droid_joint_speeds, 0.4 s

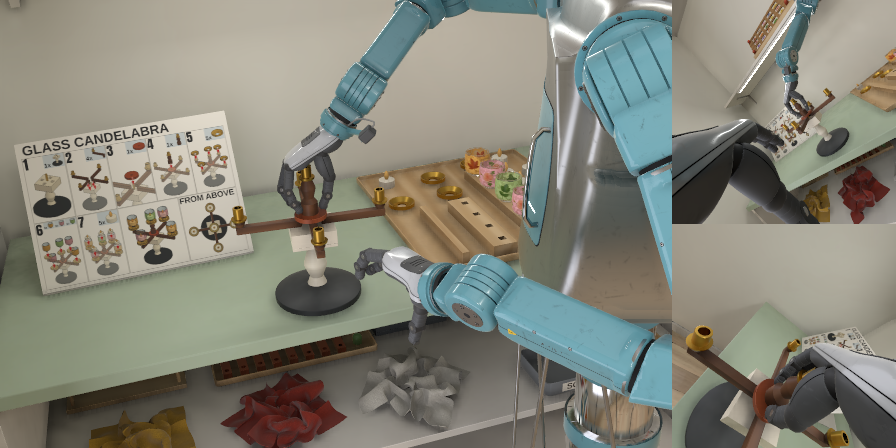R joints 94 44 -118 106 42 -47 75, 506 -184 185, 0 -1 -100, 97 23 0, 28, tips 15 26 124, 24 67 125, 7 69 125. L joints -24 29 -13 133 45 -32 -28, 325 113 173, 39 -37 -84, -62 57 -54, 96, tips 15 12 123, 21 -106 124, 4 -106 125. Torso joints 418. Base. Camera 171 1050 763, 21 -87 -44, -98 -19 -8

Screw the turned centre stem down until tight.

[-0.03, -0.01, 0.04, 0.01, -0.04, -0.10, 0.10, 0.77, 0.001, 0.001, 0.000, -0.001, -0.004, 0.001, -0.001, -0.013, 0.000, 0.00, 0.00, 0.00, 0.00, 0.00, 0.00, 0.00, 0.00, 0.000, 0.000, 0.000, 0.000, 0.000, 0.000, 0.000, 0.000, 0.000, 0.000, 0.000, 0.000, 0.000]
